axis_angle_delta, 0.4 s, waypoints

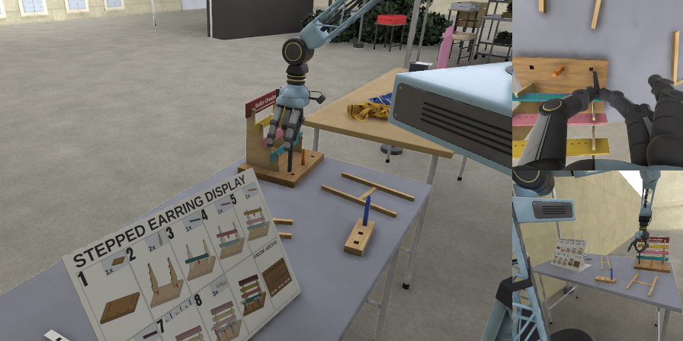R 801 33 172, -4 5 -100, -57 82 6, 1, tips 0 -14 175, 30 95 176, 0 11 177, -30 94 176. Base. Camera -296 690 662, 81 -39 -44, -43 -90 1

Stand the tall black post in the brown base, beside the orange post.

position: 0.0 -1.0 -0.4; rotation: 0.31 0.61 -0.73 0.7; gripper: 0.0; thumb: 0.0 2.0 -1.0; index: 0.0 0.0 0.0; middle: 0.0 -3.1 -1.7; ring: 0.0 0.0 0.0
base: 0.0 0.0 0.0
